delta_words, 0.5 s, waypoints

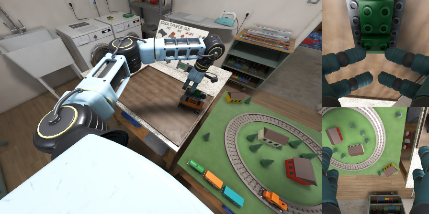R 444 108 194, 0 100 0, -76 0 65, 112, tips 19 -66 131, 19 66 131, -19 66 131, -19 -66 131. L 144 395 422, -18 98 9, -46 0 -89, 20, tips 19 18 109, 19 -18 109, -19 -11 107, -19 11 108. Base. Head 40 53. Camera 1408, 0 80 60, 100 0 0

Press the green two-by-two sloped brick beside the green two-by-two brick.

R right 0i500500500m500500500 L right 3 down 4 near 2 tipright 2 close 15t500498499i500504498m500500500r500500500 B500500500
